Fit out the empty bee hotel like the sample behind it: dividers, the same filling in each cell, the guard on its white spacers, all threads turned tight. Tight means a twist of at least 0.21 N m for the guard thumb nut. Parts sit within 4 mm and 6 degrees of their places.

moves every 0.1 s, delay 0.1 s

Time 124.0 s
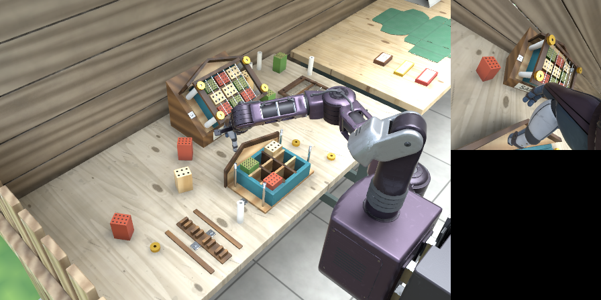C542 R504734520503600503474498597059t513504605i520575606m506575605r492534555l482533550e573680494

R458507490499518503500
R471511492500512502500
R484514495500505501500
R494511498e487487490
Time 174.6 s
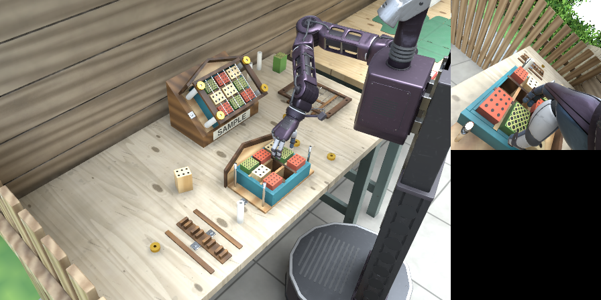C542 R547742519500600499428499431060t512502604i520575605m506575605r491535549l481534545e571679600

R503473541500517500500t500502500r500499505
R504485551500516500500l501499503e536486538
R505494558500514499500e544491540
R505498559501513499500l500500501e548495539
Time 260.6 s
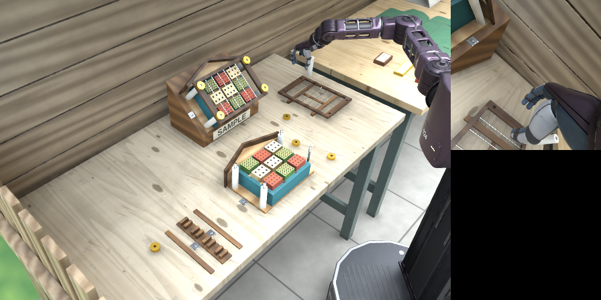C542 R574731637499600500431500572044t513511604i520567605m505567606r491534555l482533550e657680605

R527500553501510500500
R526501553501510500500
R525507550500510499500
R523514546500510499500
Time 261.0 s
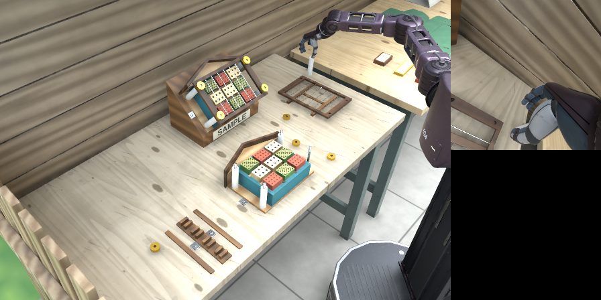C542 R584731658499600500441500581044t513511604i520567605m505567606r491534555l482533550e657680605

R515520530
R507520514502503500500
R502514502
hold
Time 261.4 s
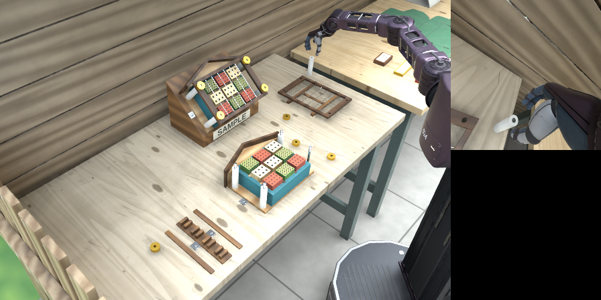C542 R591738672500600499448501586044t513511604i520567605m505567606r491534555l482533550e651681605

hold
hold
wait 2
R499499498
R498499497
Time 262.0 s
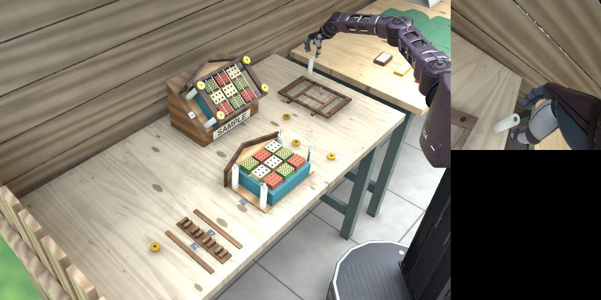C542 R591740672500600500449500586044t513511604i520567605m505567606r491534555l482533550e650681605

hold
hold
hold
R501507499t500505500i500495500m500495499
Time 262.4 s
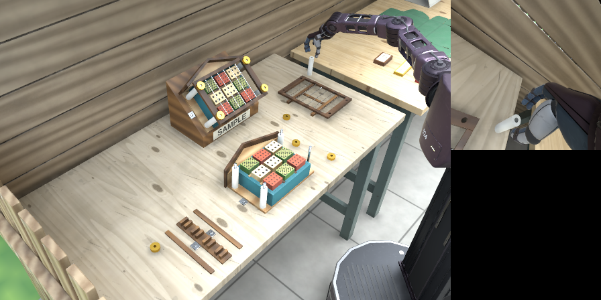C542 R591740671500600500449500586044t513511604i520567605m505567606r491534555l482533550e650681605

R501515499
R501519498t500505500i500495500m500495500
R501517498t500504500i500495500m500495500
R501510498t500504500i500495500m500496500
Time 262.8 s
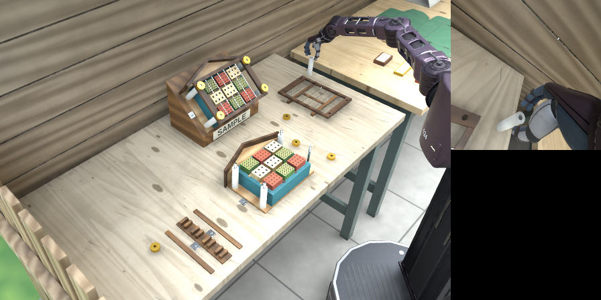C542 R591744671500600500449500586036t513515604i520563605m505563605r491534555l482533550e649682605

Rt500504500i500495500m500495500
Rt500504500i500495500m500495500
Rt500504500i500495500m500495500
Rt500504500i500495500m500495500
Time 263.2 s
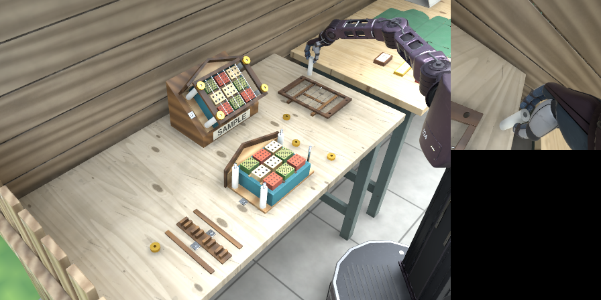C542 R591747671500600500449500586026t513519604i520558605m505558605r491534555l482533550e648683605

Rt500504500i500495500m500495500
Rt500504500i500495500m500495500
Rt500504500i500495500m500495500
Rt500501500i500499500m500499500
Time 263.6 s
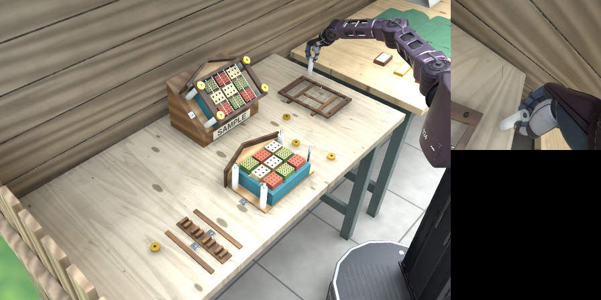C542 R591747671500600500449500586016t513523605i520551606m505552605r491534555l482533550e648683605

R500498498499499500500t500506498i499498499m500498499
R499488497499498500500t501511497i499496498m500496498r500500498l500500498
R495477493500497500500t501514496i499494498m500495497
R484471481500495500500t501512497m499494497r500500498l501500498
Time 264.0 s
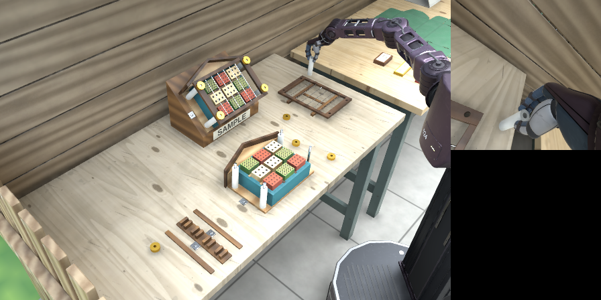C542 R591746671500600499448501585014t513524604i520550605m505551606r491534555l482533550e648683605

R472473469500494500500t501512497i499494498m499493497r500500498l501500498
R464479460500493500500r500500498
R461485457500493500500m500494498r500500498l500500498
R461489455500493500500
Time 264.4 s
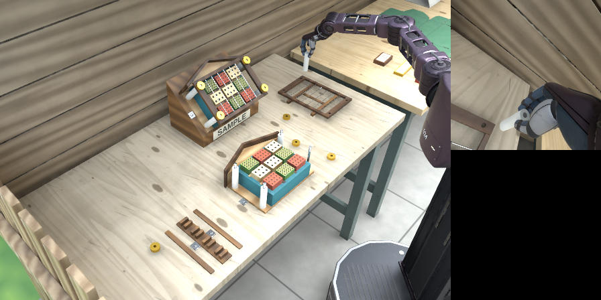C542 R582736661500600500441500581013t513525604i520550605m505550605r492534552l483533547e651681605

R462490455500493500500r500500498l500500498
R464490453500493500500
R466489452500492500500
R469489450499492500500r500501498l500501498
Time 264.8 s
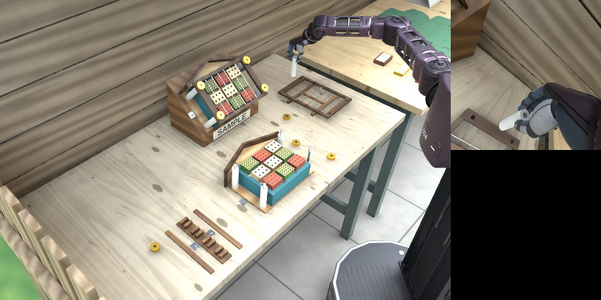C542 R567732644500600500434500575013t513524604i520550605m505551605r492534550l482533545e646681605

R471488449499493501500
R474488448500493500500
R477488447500492500500
R481489445500492500500t500512496r500501499l500501499
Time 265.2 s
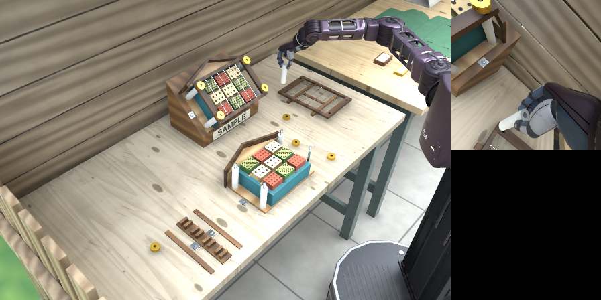C542 R555727624500600500427500568013t513524604i520550605m505551605r492535548l482534543e640681604

R484488444499492500500
R488488444499492500500
R491488443500492500500
R495488442500492500500
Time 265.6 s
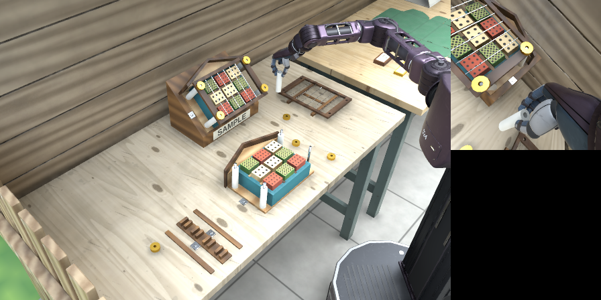C542 R548723603500600500420500560013t512525604i520550605m505551605r492536547l482535543e634681602

R498488442500492500500
R502488442500492500500
R505488443500492500500
R508488442499492499500
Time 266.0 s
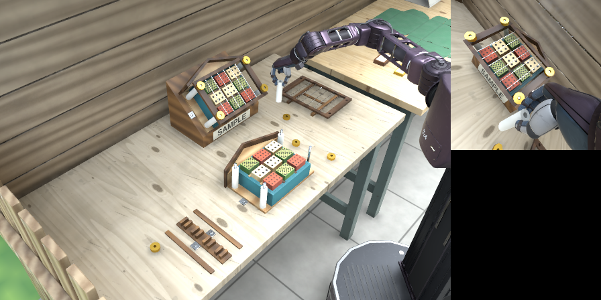C542 R547719580499600500414499551013t512525604i520550605m505551605r492536547l482535543e628681600

R511489443499492499500e484468491
R515489442499492500500e485460489
R518489444500493500500t502512497i498494498e484464487
R521489446500493499500e483466484
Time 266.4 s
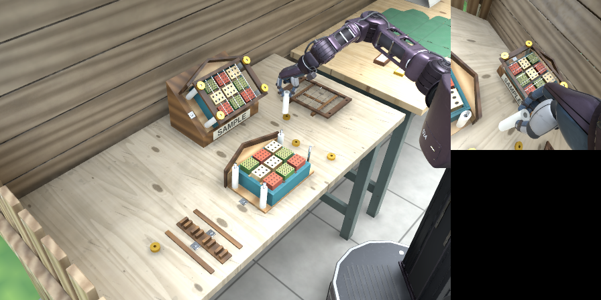C542 R551714557499600500409500541013t512525604i520550605m505551605r492536547l482535543e621671596

R522489446500493499500e482464480
R524490446499493500500e483461476
R526491447500493500500e483459471
R526498450500493499500e483457465
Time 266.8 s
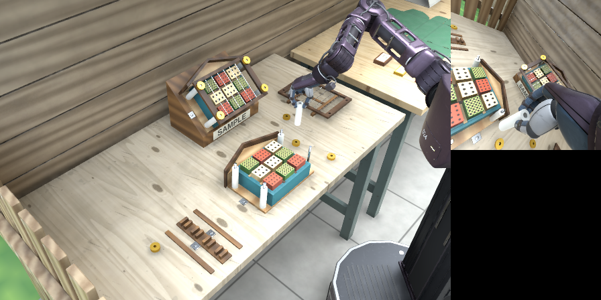C542 R558711539499600500406500533013t513525604i520550605m505551605r492536547l482535543e613656588

R523506455500494499500e483461462
R515515470499496499500e485479471
R506519486e489498486
R502514497e494505497
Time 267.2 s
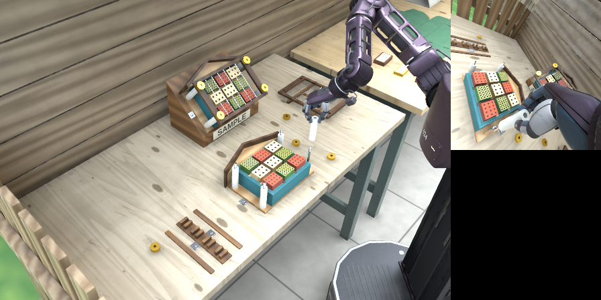C542 R568712519500600500403500525013t513525604i519550605m505551605r492536547l482535543e607642575

hold
hold
hold
hold
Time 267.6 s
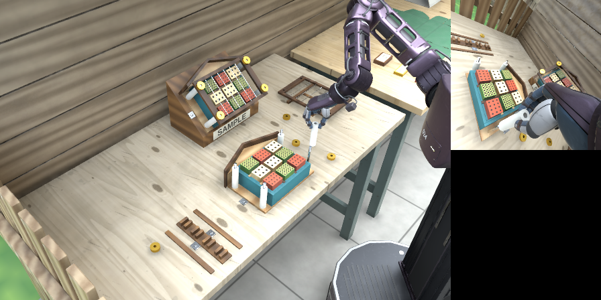C542 R568716519500600499403500524013t513525604i519550605m505551605r492536547l482535543e605643574

R500500499
hold
R500500500
R501500500
R501500500
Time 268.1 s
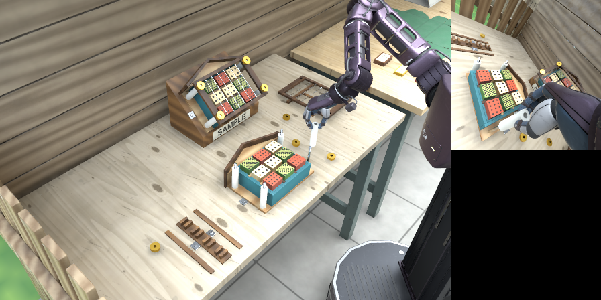C542 R568716519500600499403500524013t513525604i519550605m505551605r492536547l482535543e605643574

hold
hold
Rt501512497m500493497l501499501
hold
hold
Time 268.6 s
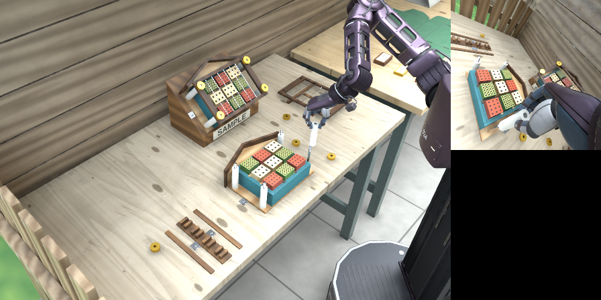C542 R568716519500600499403500524013t513524604i519550605m505551605r492536547l482535543e605643574

Rl501499501
Rm500495497
Rl501499501
hold
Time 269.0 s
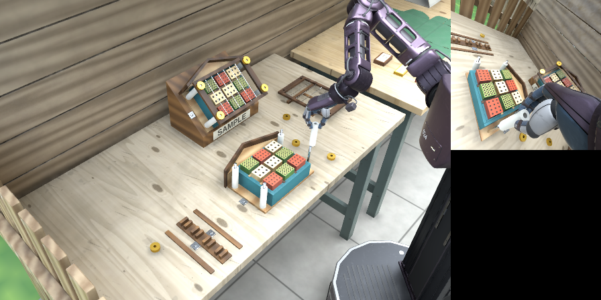C542 R568716519500600499403500524013t513524604i519550605m505551605r492536547l483533544e605643574

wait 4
R501499499
hold
hold
hold
R500501499
R499503498
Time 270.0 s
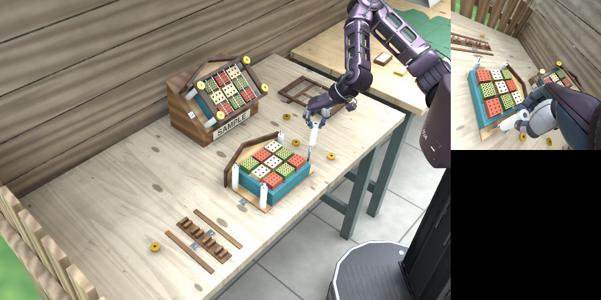C542 R569716519500600499403500524013t513524604i519550605m505551605r492536547l483533544e605643574

R498504498
R498504499
R499504499499500501500
R500503499
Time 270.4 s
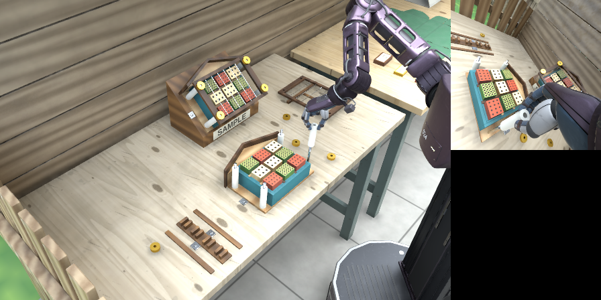C542 R568717519500600499403500524013t513524604i519550605m505551605r492536547l483533544e604644574

R501502499
R501502499
R501502499
R501503499
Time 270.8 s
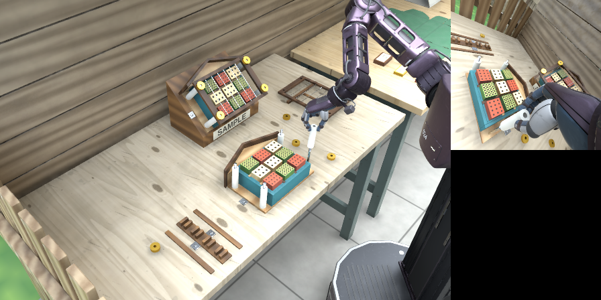C542 R568718519499600498403500524013t513524604i519550605m505551605r492536547l483533544e604645574

R501504499
R500505499
R500504499
hold
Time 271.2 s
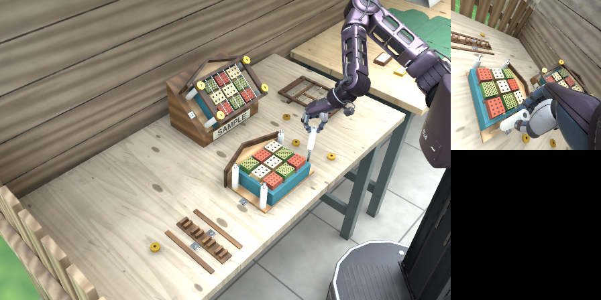C542 R568720519499600498403500524013t513524604i519550605m505551605r492536547l483533544e603646574

hold
hold
R501512499
R501525499
R501536499
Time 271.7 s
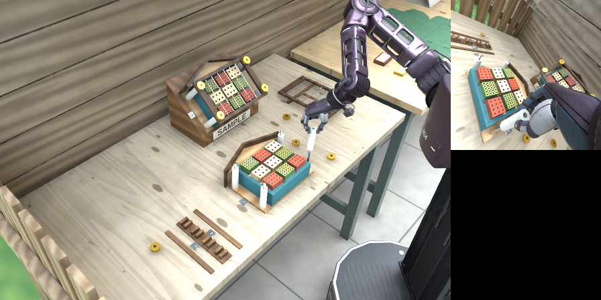C542 R568722519499600498403500524013t513524604i519550605m506551605r492536547l483533544e602648574

R500539499e483524493
R500538499
R501534499500500500500
R501527499
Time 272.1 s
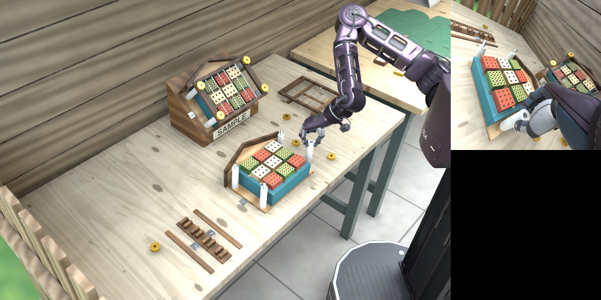C542 R567737519500600498403500524013t513524604i519550605m506551605r492536547l483533544e595657571

R501518499
R501509499
hold
hold
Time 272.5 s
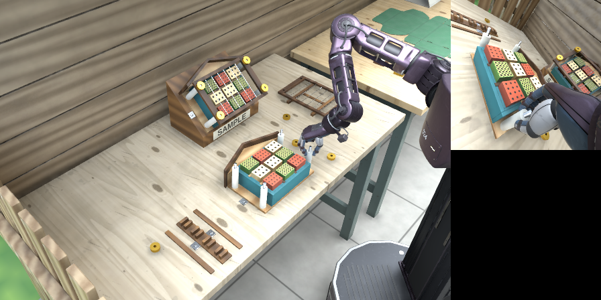C542 R568745519500600498403500524013t513524604i519550605m506551605r492536547l483533544e593663570

R501501500t501509498i499495499m500496499l500499501
Rt500503499i500498499m500499499l500500501
R500500499t500499500i500501500m500501500l500501500
R500497499t500497500i500503500m500503500l500501500
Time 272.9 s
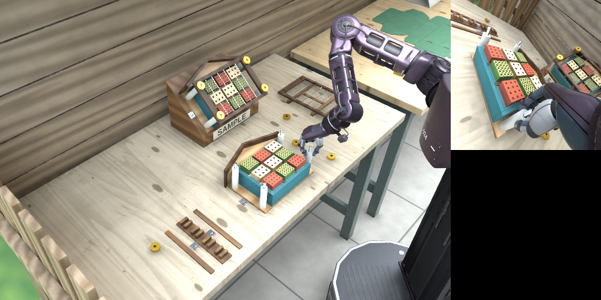C542 R568745519499600498403500524014t513524605i520550605m506551605r492536547l482532545e593664570

R500487499t500495500i500505500m500505500e504488501
R501476499t500487500i500514500m500515500r500500501l500499502e508480503
R500467501500501500500t500491500i500513500m500512500r500498505e513475506
R498465507501503500500r500499504l500500504e517476510
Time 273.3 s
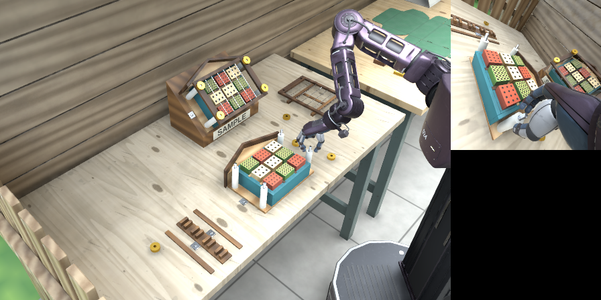C542 R567739519499600498403500524032t513516605i520559606m506561605r492536548l482533545e594660571

R491473524501505500500t500499500l500500503e525485522
R484485541500506500500r500500502e532496533
R479497552500507500500l500500502e533514539
R479504555500507500500r500500502e533528540
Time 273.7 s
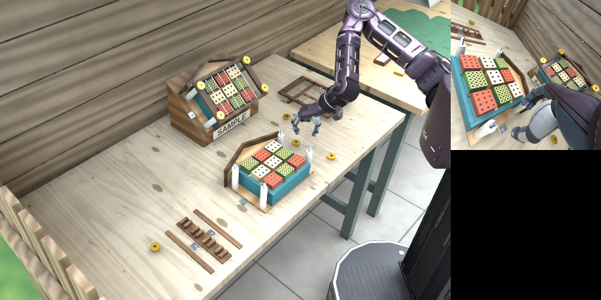C542 R563730530499600498405500531040t513513605i520566605m506566605r492534552l482532548e603654579

R482508557501507500500e534538538
R486508557501507500500r500500502e535535532
R493508558501507500500e537532527
R500509558501508500500e538530523
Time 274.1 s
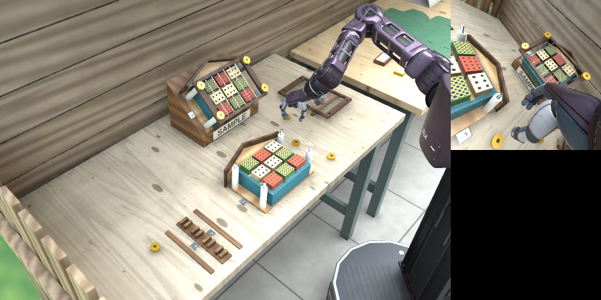C542 R556733553500600499408501540040t513513605i520566605m506566605r492534554l482533550e617666594

R510510557501508501500r500499501e543527521
R517510556501508501500
R526510552501508501500
R533510548501508500500
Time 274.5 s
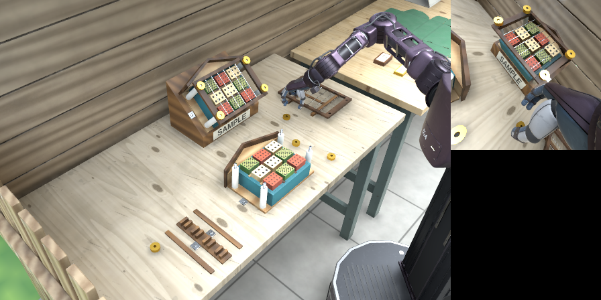C542 R559736574500600499412500548040t513513605i520566605m506566605r492534555l482533550e633676602

R540510542501508500500
R545509537500508500500
R550509531500507500500
R554509525501507500500
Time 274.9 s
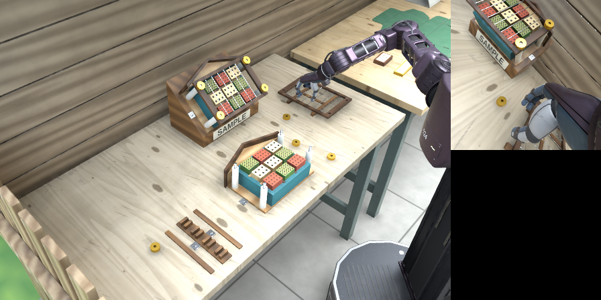C542 R574740592499600500418500557040t513513605i520566605m506566605r492533555l482533550e655685605

R556508519501507499500
R557509516500507499500
R554514514500506500500e557510478
R548520512501506500500e549510477
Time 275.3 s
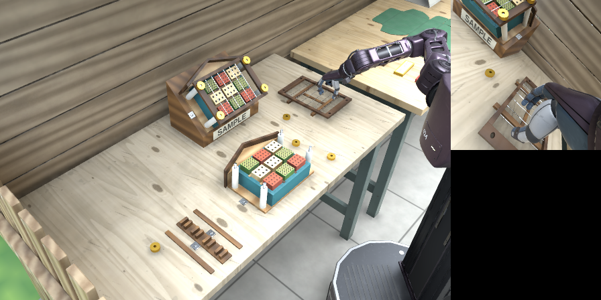C542 R596744601499600500424500565040t513513605i520566605m506566605r492533555l482533550e680690601

R532524508e529508484
R515523503500502499500e512505493
R503515500e501503499
R499506499e500502500
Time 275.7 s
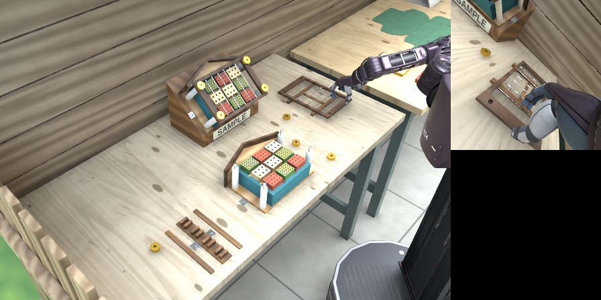C542 R610752604499600501428499569040t513513605i520566605m506566605r492533555l482533550e693694594

hold
hold
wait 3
R498499500
hold
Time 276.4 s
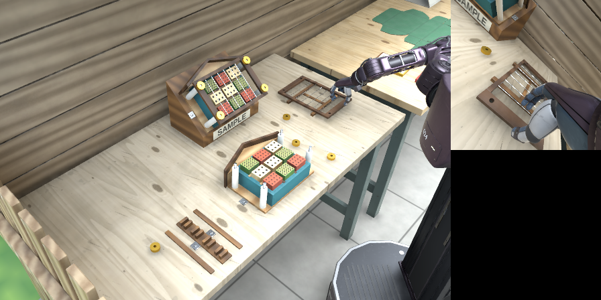C542 R610754604500600500428499569040t513513605i520566605m506566605r492533555l482533550e693694594

R498500499
hold
hold
R500508499t500505500i500495500m500495500
